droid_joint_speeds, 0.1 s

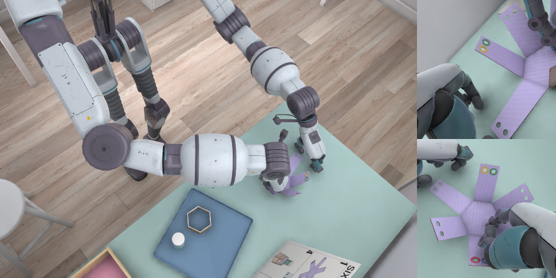R joints 65 13 -68 68 59 -83 36, 686 70 857, -57 -3 -82, 79 25 -56, 0, tips 45 96 117, 40 137 149, 7 50 80. L joints 30 24 -18 86 22 -59 -1, 758 276 801, 9 11 -99, -96 26 -6, 29, tips 24 -24 133, 24 -93 135, 9 -54 93. Torso joints 562. Base. Camera 853 -400 1932, -31 35 -88, 68 73 6

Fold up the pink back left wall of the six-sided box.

[0.00, 0.00, 0.00, 0.00, 0.00, 0.00, 0.00, 1.00, 0.000, 0.000, 0.000, 0.000, 0.000, 0.000, 0.000, 0.000, 0.000, 0.00, 0.00, 0.00, 0.00, 0.00, 0.00, 0.00, 0.76, 0.000, 0.000, 0.000, 0.000, 0.000, 0.000, 0.000, 0.000, 0.000, 0.000, 0.000, 0.000, 0.00]
